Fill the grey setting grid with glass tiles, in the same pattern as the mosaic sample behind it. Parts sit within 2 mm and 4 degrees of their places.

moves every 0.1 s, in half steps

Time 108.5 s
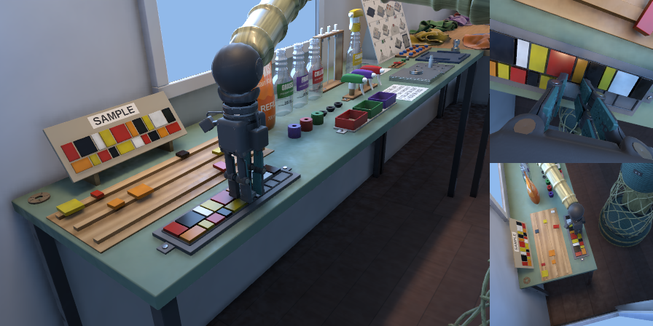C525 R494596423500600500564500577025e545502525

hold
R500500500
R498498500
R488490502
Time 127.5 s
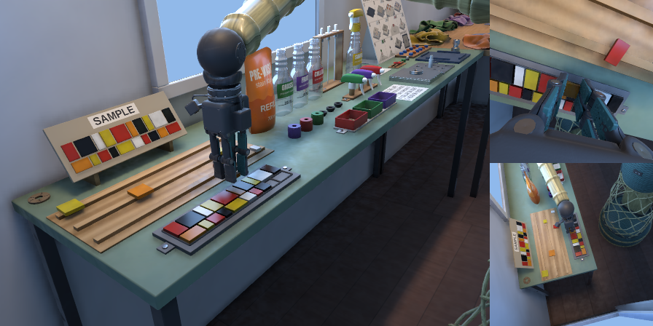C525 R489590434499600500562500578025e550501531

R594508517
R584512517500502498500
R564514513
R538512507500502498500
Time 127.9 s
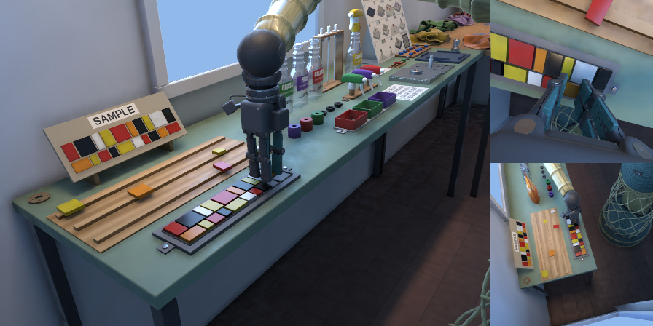C525 R505593437499600500563501578025e558501539

R518510502
hold
hold
hold
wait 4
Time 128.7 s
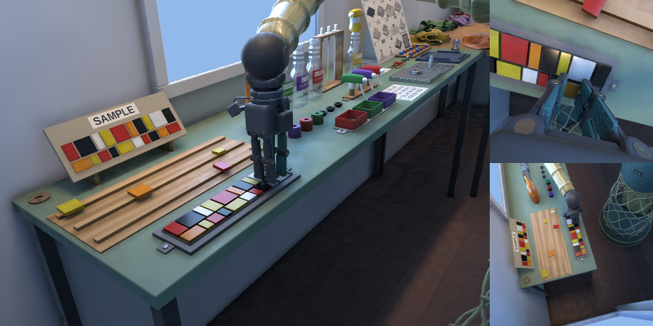C525 R506594437500600500563500577025e559502540

R502504500
R502508500
R500510498e500510504
R500508498500500500510
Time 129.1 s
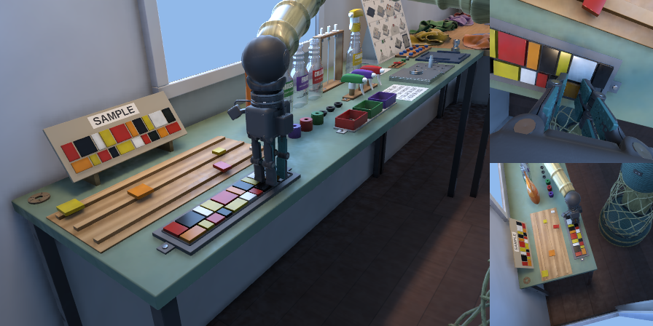C525 R507595437500600500563500577025e559503540

R500504500500500500505
hold
hold
R500498500
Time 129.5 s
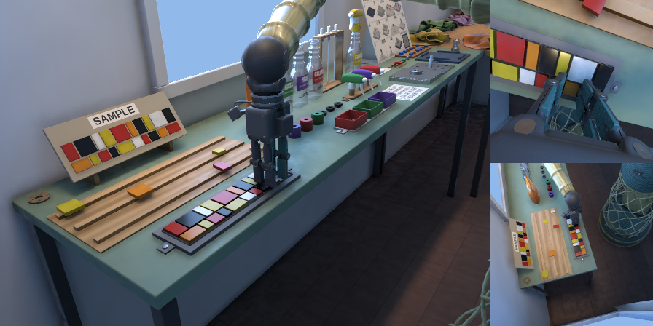C525 R507596438500600500563500577030e559503540

R494488504500504500500
R486478510500512500517
R474476518500542500500
R464478528500572500500
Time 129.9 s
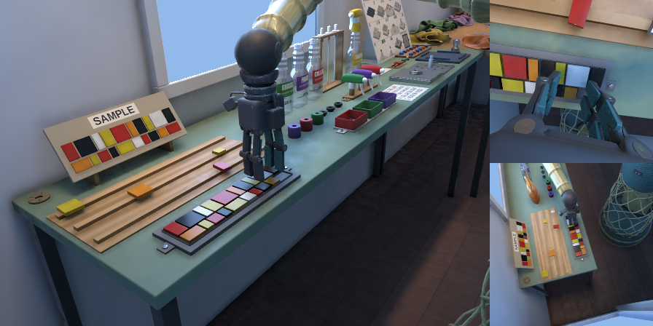C525 R502592441500600500579500561047e560502541

R458484531500584500500e508496506
R456490533500586500500e504498502
R454494533502586500500e502500502
R456496533502586500500
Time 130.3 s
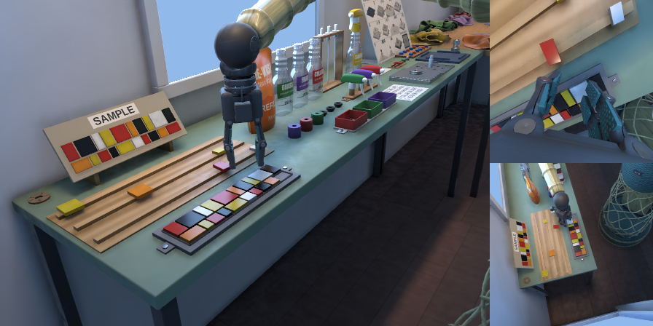C525 R493590448500600500600500501047e561501541

R456498533500588500500
R456502531500588502500
R456508531502586502500
R458512529502582500500e494510498
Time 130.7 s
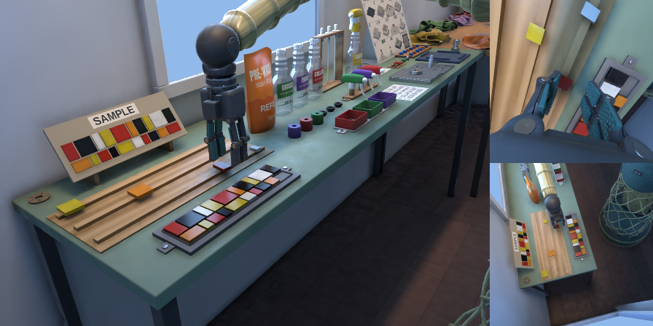C525 R483591455500600500580500440047e560500541

R472512520500556500500e496512500
R486514512500528502500
R496508504500510502500
hold
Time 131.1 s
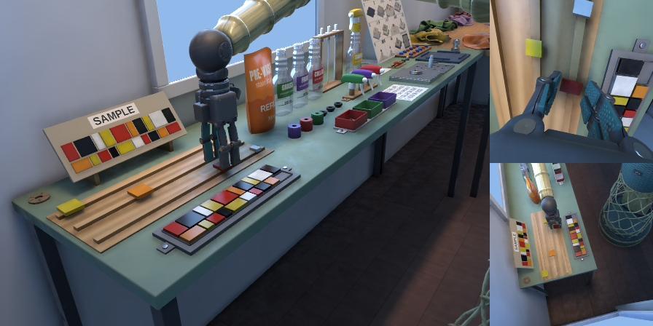C525 R480593458500600500566500424047e560502541

hold
hold
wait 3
R500504498
R500512498500498500500
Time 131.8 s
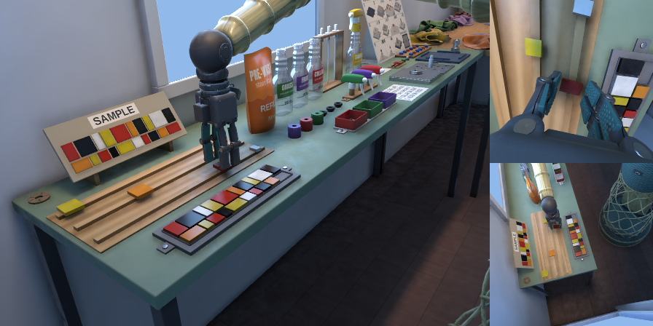C525 R480594458500600500566500425047e560502541

R500516498
R500514498500500500489
hold
R502502500
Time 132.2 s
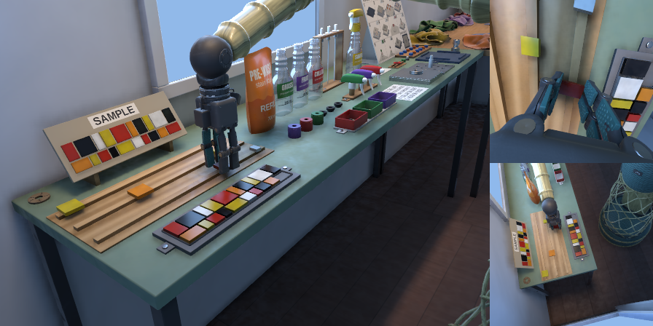C525 R480596458500600500566500425039e559503541

hold
R502498498
R506488496500496500500
R514476494500486500500
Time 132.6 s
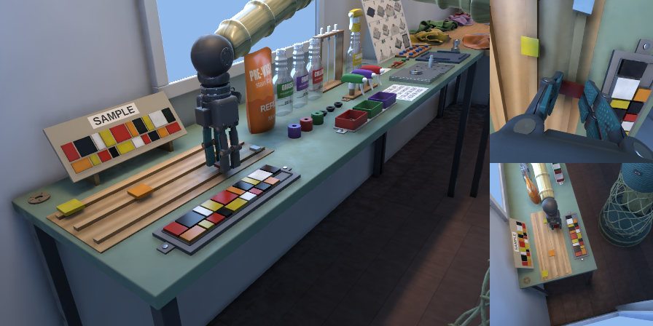C525 R481595457500600500568500427040e560503541

R530470488500458500500
R544474481500430500500
R552482479502418500500
R554488477502414500500e514500510
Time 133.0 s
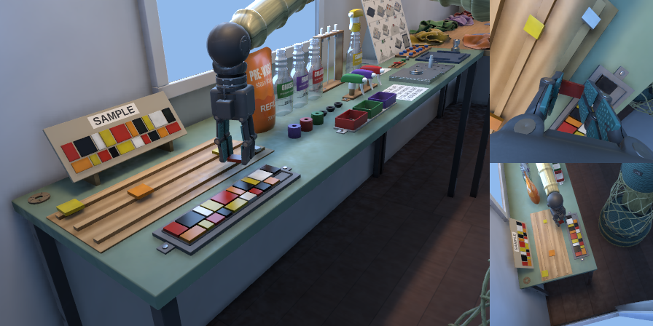C525 R491590453499600501596501470040e563500543

R556494477500414498500e514506512
R556498477500414498500e510506508
R554502477500414498500e510504510
R554506477500414498500
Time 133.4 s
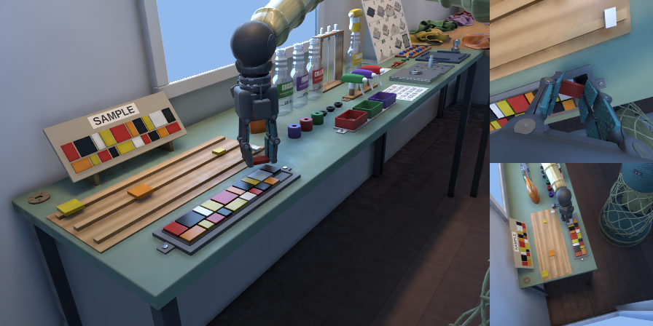C525 R503590448499600500594500535040e566501545

R554512477500414498500
R550516479500420500500
R536516486498444500500
R520512492498470500500
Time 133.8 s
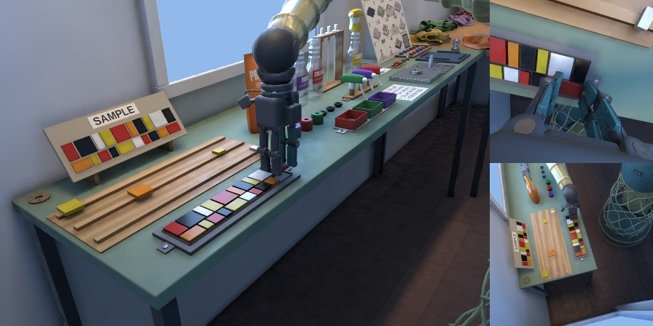C525 R512593445499600500566501575040e567502546

R506508496500488498500
hold
hold
hold
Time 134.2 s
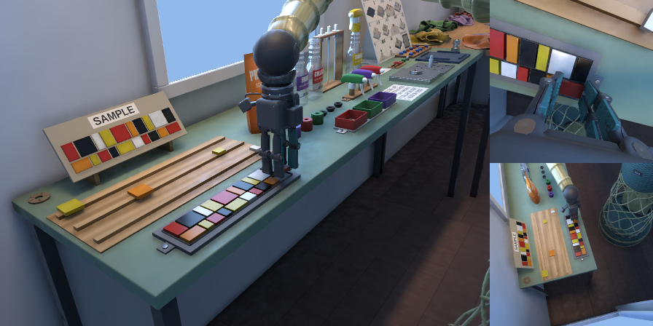C525 R512594444500600500563500577040e566502546

hold
hold
hold
R502504498
R504508498500502502500
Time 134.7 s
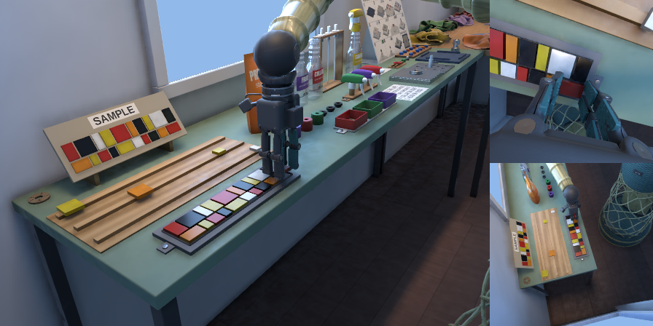C525 R512594444500600500564500577040e566502546

R502508498
R500508500500500500510
R500504500500500500505
hold
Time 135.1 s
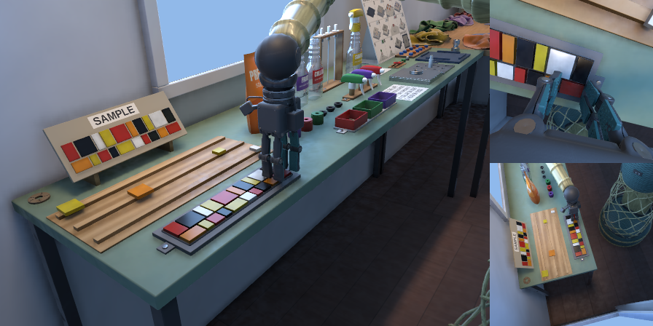C525 R512596444499600500564500577045e566503546

hold
R500498498
R498484498500502500500e500500498
R492466496500506500540e502494500
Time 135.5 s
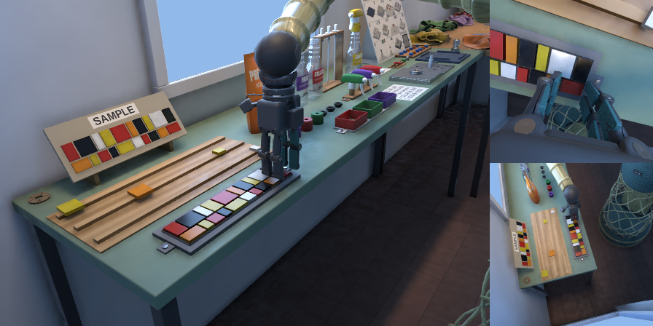C525 R512593444499600500565500576045e566503546

R478448490500506500540
R462436483500506500540
R448432477500506498540
R442436475500506498525
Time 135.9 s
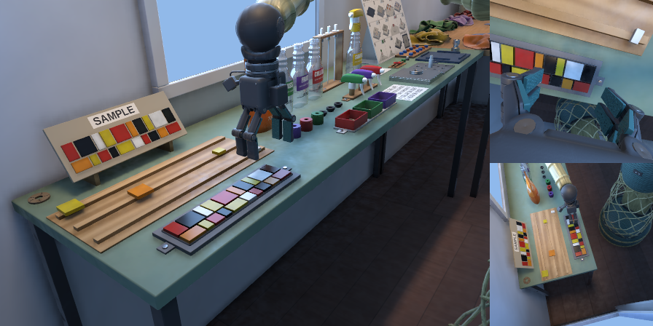C525 R503580441500600500568500573108e563497543

R438442475500506500500
R436446475500506502500
R434450473500506502500
R432450471502508500500e463482457
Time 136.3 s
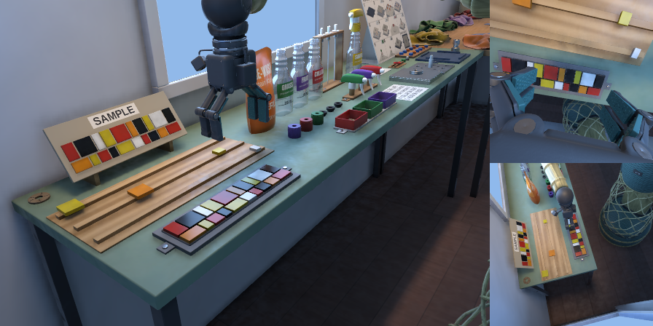C525 R489568435500600500572500569112e556491534

R436456473502508500500
R442464477500506502500
R460474483500506502500
R478484490
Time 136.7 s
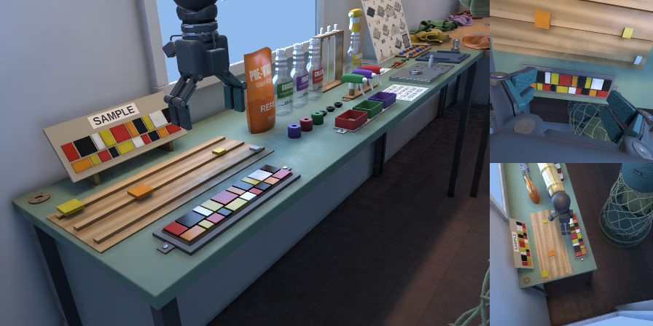C525 R478561431500600500575500566112e550488526

R490494494500502500500
hold
R500500498
hold
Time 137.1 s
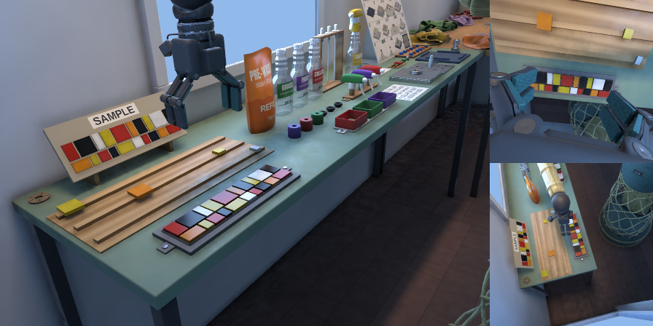C525 R478561430500600500576500565112e549488525

R500500500
hold
hold
hold
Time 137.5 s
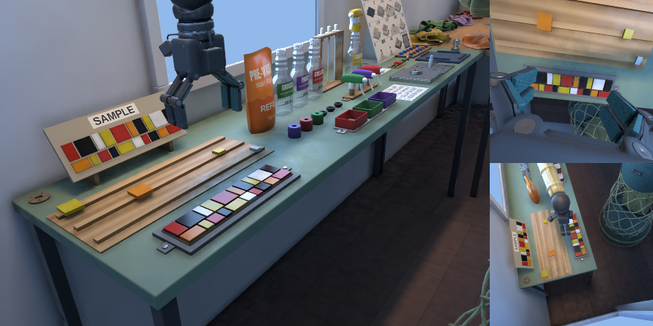C525 R477561431500600500576500565112e549488525

hold
hold
hold
hold
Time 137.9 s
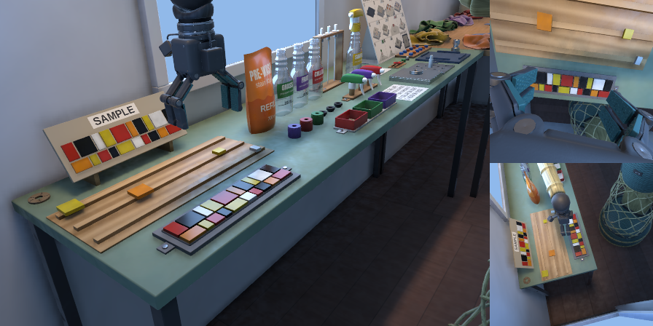C525 R477561431500600500576500565112e549488525

done
